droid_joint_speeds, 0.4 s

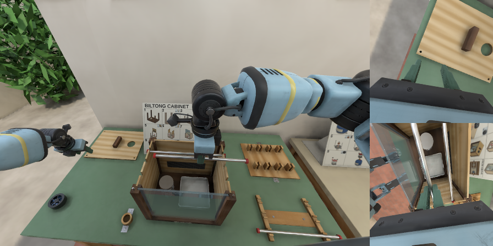R joints 119 28 -95 113 -81 86 3, 404 -83 300, -1 0 -100, 99 -16 -1, 9. L joints 100 43 -117 50 -74 39 5, 651 473 85, 38 0 -92, 1 -100 0, 50. Torso joints 470. Base. Head -6 40. Camera 156 -8 659, 76 -8 -65, -10 -100 0

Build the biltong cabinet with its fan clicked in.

[-0.12, -0.33, -0.04, -0.31, -0.10, -0.06, 0.02, 1.00, 0.00, 0.00, 0.00, 0.01, 0.00, 0.00, 0.01, 0.54, 0.000, 0.000, 0.000, 0.000, 0.00, 0.00]
